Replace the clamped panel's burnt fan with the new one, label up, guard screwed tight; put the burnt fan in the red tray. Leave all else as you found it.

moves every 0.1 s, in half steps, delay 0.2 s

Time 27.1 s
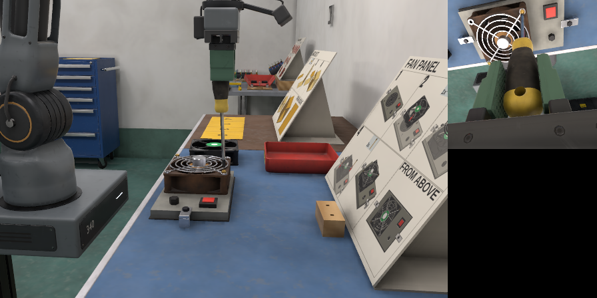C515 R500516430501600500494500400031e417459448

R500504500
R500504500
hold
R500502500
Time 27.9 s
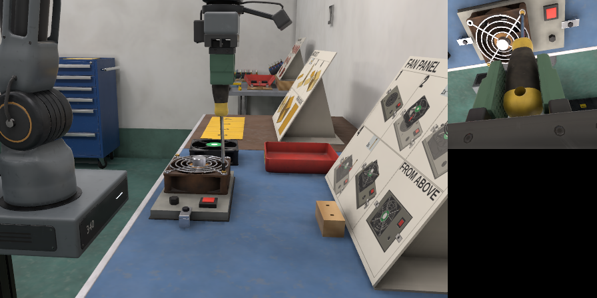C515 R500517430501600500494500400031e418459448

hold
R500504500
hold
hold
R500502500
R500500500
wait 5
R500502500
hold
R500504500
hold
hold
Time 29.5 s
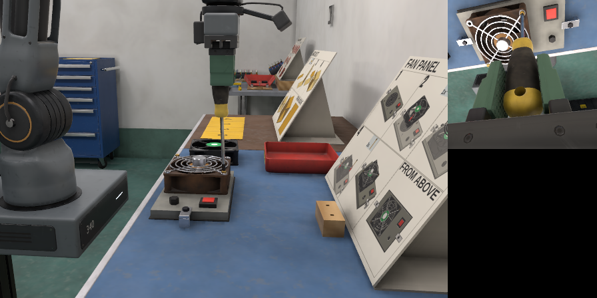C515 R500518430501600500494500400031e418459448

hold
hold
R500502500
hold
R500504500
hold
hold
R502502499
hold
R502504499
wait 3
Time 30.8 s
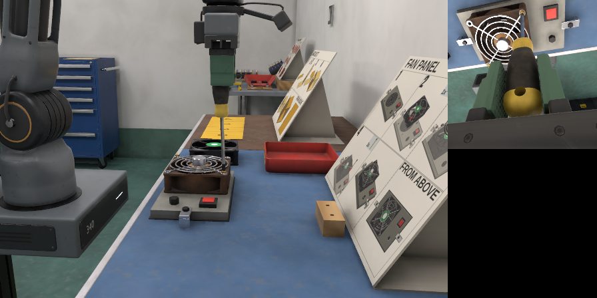C515 R500518430501600500494500400031e418459447

R500502500
hold
R500504500
R501504502
hold
R501502502
R500502500
hold
R500504500
hold
R499504498
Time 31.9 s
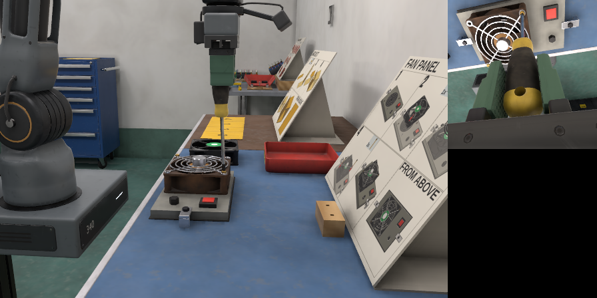C515 R500518430501600500494500400031e418459448

hold
hold
R502502499
hold
R500504500
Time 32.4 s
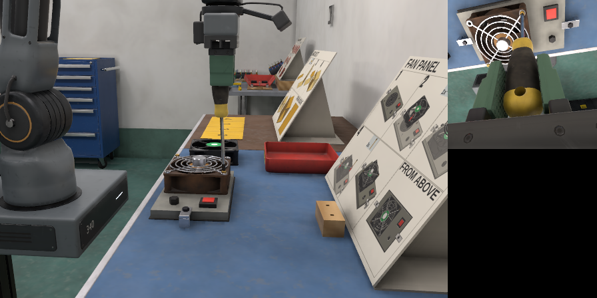C515 R500518430501600500494500400031e417459447

hold
hold
hold
R500502500
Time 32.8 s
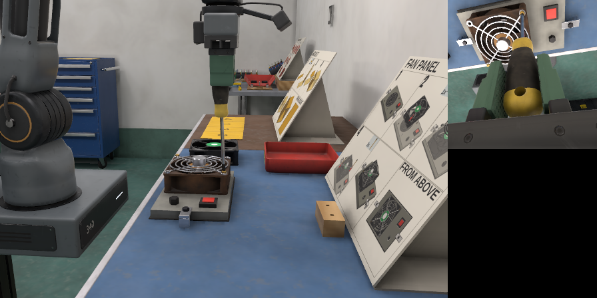C515 R500518430501600500494500400031e418459447

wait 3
R500498500
R500496500
R504494499501500502500
R504494499
R502496499
hold
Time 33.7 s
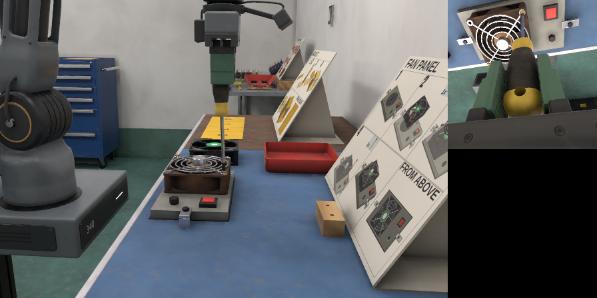C515 R501517430500600500494500400031e418459447

hold
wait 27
R500502500
R502504499
R502504499
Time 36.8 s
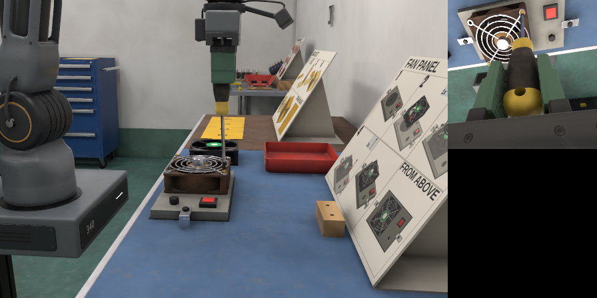C515 R501517430500600501494501400031e418459447

R500504500
R500504500
R500506500
hold
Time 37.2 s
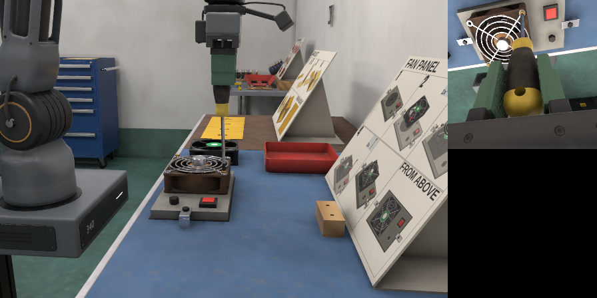C515 R501517430500600500494500400031e419459447

hold
R500500500
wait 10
R500502500
hold
R500504500
R500504500500496500500
R500504500500490500500
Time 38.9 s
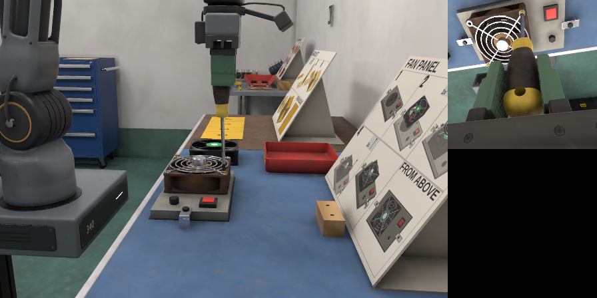C515 R501518430500600500494500400031e418459447

R500504500500486500500
R500502500500484500500
R500504500500482500500
R500504500500482500500
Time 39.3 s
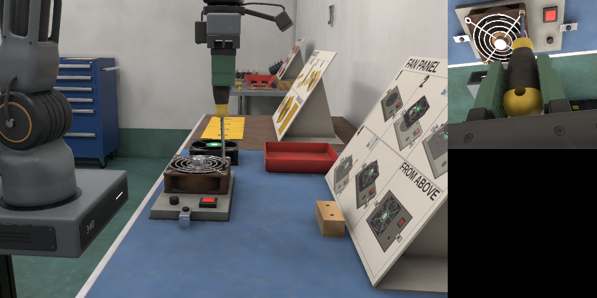C515 R501518430500600500501500400031e418459447

R500502500500484500500
R500500500500500500500
hold
hold
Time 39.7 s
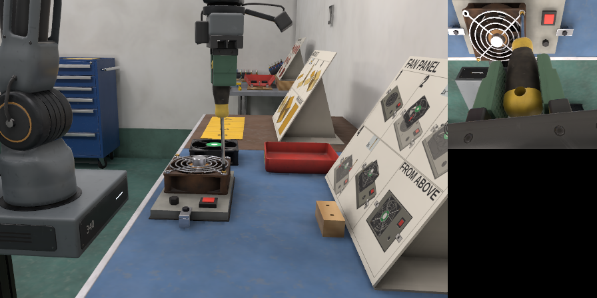C515 R501518430500600500512500401031e418459447

hold
hold
hold
hold
R500502500
R500504500
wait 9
R500506500
hold
R502508499
hold
R500508500500490500500
R500508500500476500500
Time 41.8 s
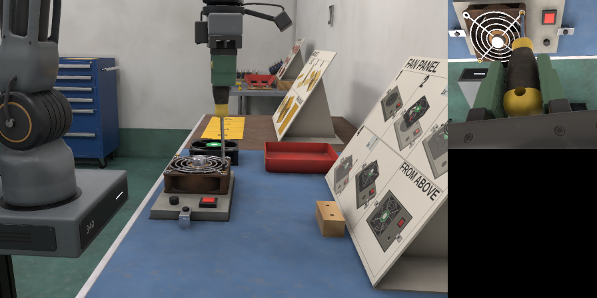C515 R501518430500600500509500400031e418459447

R500508500500466500500
R500508500500464500500
R500508500500464500500
R500508500500462500500
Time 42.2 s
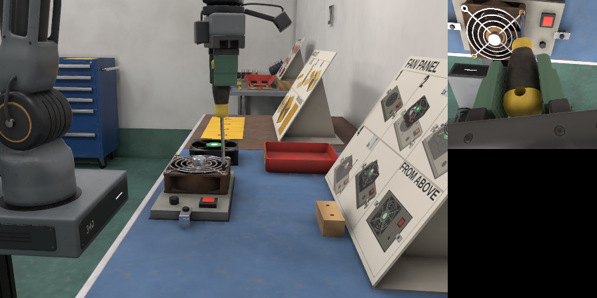C515 R501518430501600500524500403031e418459447

R504508499501462502500
R500508500500464500500
R500508500500464500500
R500508500500464500500
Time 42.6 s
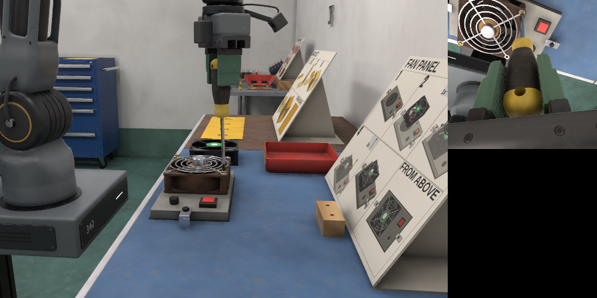C515 R501518430500600500549500413031e418459447

R502508499501464502500
R500508500500464500500
R500508500500464500500
R500508500500464500500
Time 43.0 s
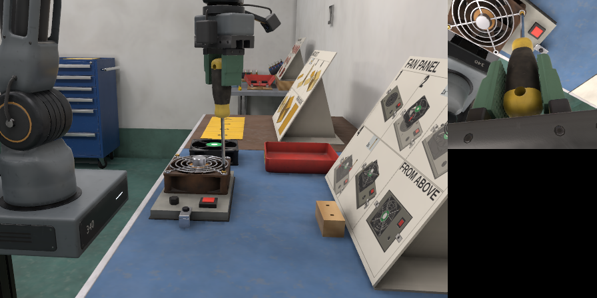C515 R501518430500600500570500428031e418459447

R501508504498464501500
R501508504498462501500
R502508499501462502500
R501508497503464501500
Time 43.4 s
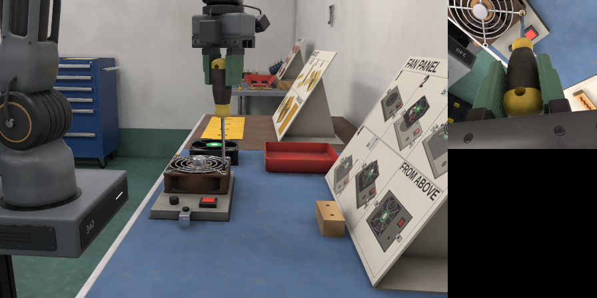C515 R501518430501600500586499449031e418459448

R497508499502464499500
R498508501500464500500
R502508499501464502500
R502508499501464502500
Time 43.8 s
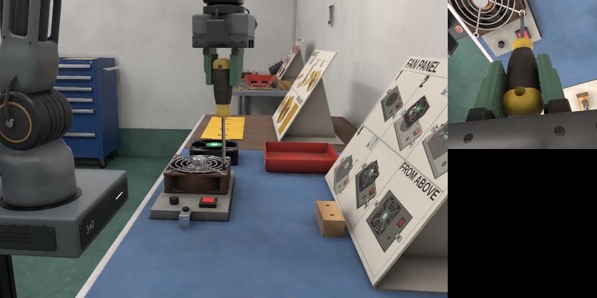C515 R501518430501600500597499474031e418459447

R498508501500464500500
R498508501500464500500
R502508499501464502500
R502508499501464502500
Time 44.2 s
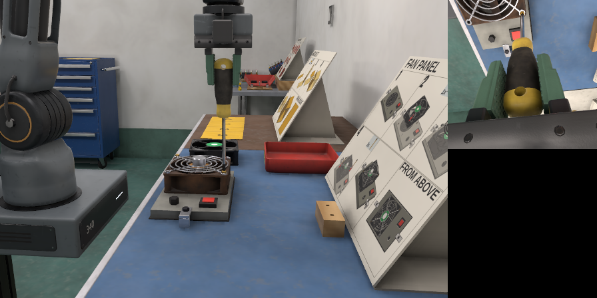C515 R501517431501600500600499500031e418459448

R498508501500464500500
R498508501500464500500
R502508499501462502500
R502508499501462502500
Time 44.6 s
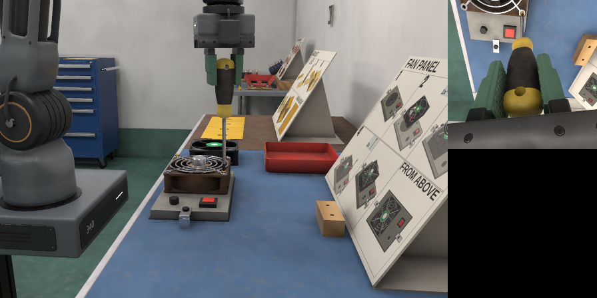C515 R501517431501600500597499526031e417459448

R498508501500464500500
R498508501500466500500
R502502499501478502500
R500498500501494502500
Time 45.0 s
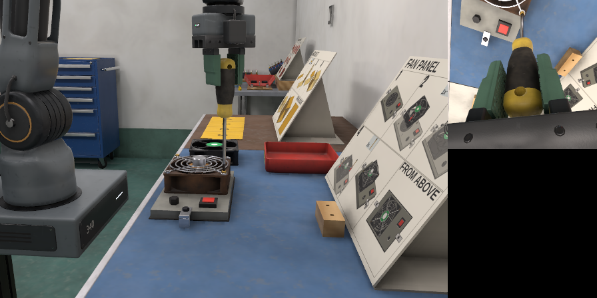C515 R501517431501600500586499551031e417459448

R498498501500506500500
R498496501500508500500
R500496500501506502500
hold
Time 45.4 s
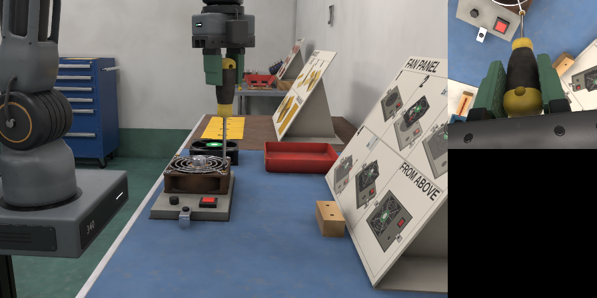C515 R501517431501600500582499557031e417459448

R500496500
R500494500
hold
hold
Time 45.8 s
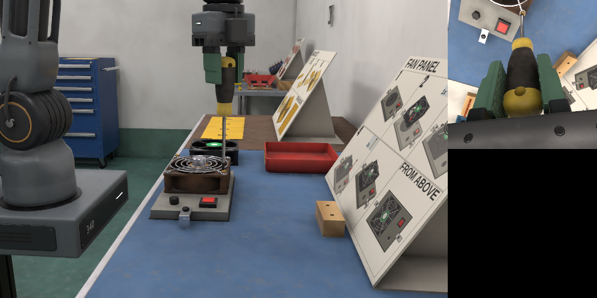C515 R501517431500600500584500555031e418459448

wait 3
R501498502498500501500
hold
R500500500500526500500
R500500500500560500500
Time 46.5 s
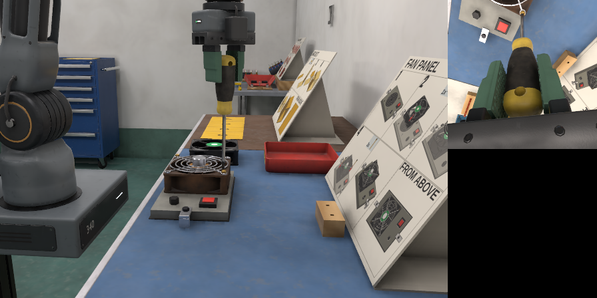C515 R501516431500600500584500555031e418459448

R500500500500580500500
R500500500500584500500
R497500499500586500500
R497500499500586500500
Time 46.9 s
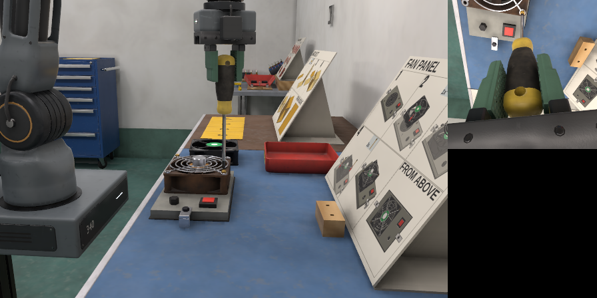C515 R501516431500600499598500521031e418459448

R498500501500586500500
R500500500500586500500
R500500500500586500500
R500500500500586500500
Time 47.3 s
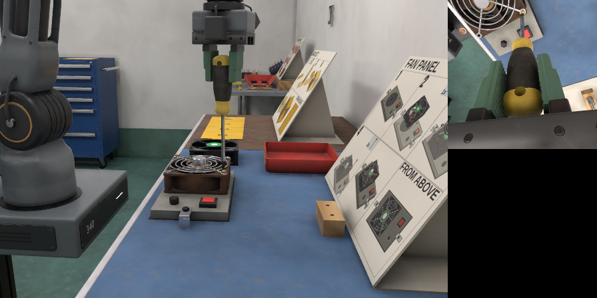C515 R501516431500600499591500458031e418459448

R500498500500586500500
R502498499501586502500
R503500501501586502500
R501500502500586500500
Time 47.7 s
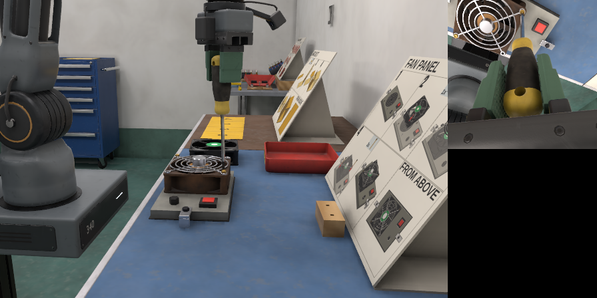C515 R501516430500600500548500412031e418459447

R499500503499586498500
R500498500500586500500
R500498500500586500500
R500500500500588500500
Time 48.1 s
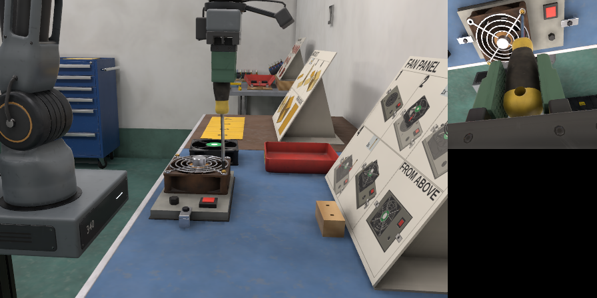C515 R501516430499600500486500401031e418459447

R501500502500586500500
R501498502500584500500
R500498500500560500500
R500498500500526500500
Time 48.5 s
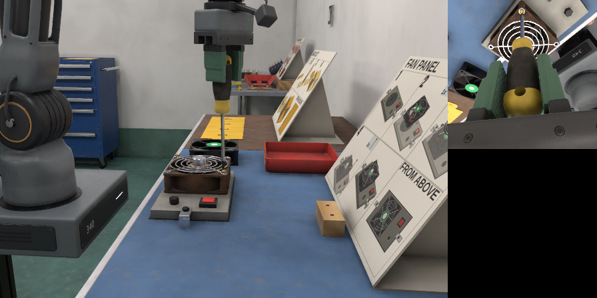C515 R501516430499600501429500429031e419459447

R502500499
hold
hold
hold
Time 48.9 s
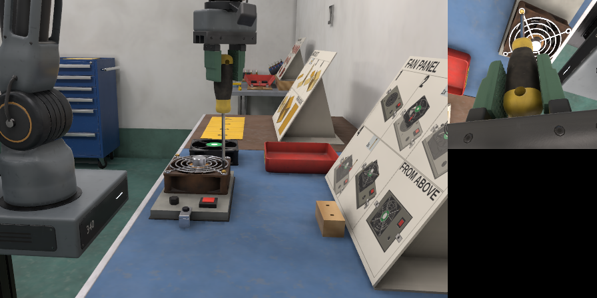C515 R501516430499600501413500451031e419459447

hold
hold
R499500498
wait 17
R502502499
R502504499
R500504500
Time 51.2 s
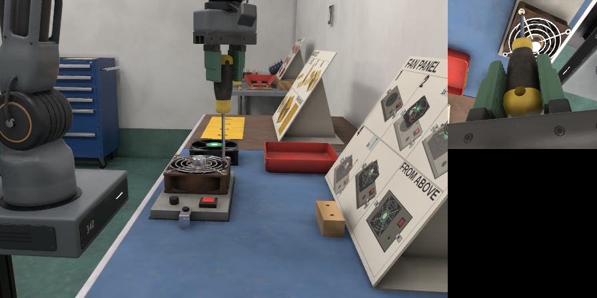C515 R501516430499600501413500451031e419459447

R500504500
R500504500
R500506500
R500506500
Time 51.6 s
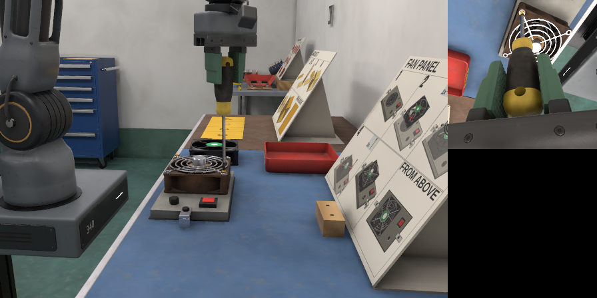C515 R501517430499600501413500451031e419459447

R500506500
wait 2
R500504500
hold
R500506500
hold
R500508500
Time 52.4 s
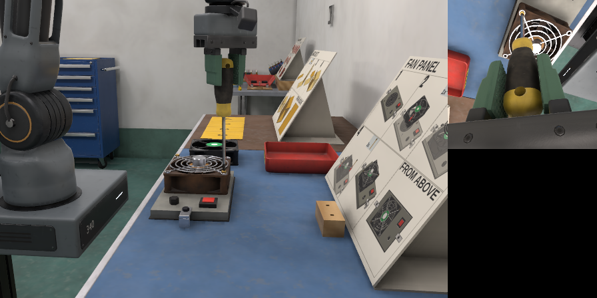C515 R501517430499600501413500451031e419459447

R500508500500494500500
R500508500500474500500
R500508500500456500500
R500508500500448500500
R500508500500446500500
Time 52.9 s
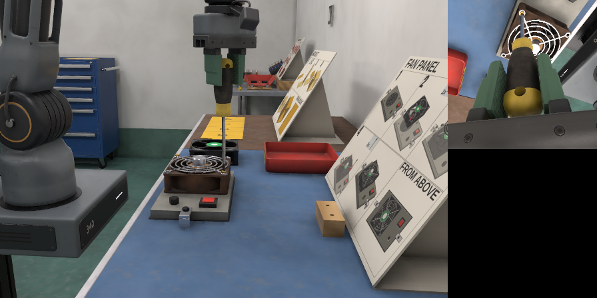C515 R501517430500600501417500444031e419459447

R500508500500446500500
R500508500500446500500
R502508499501444502500
R502508499501444502500
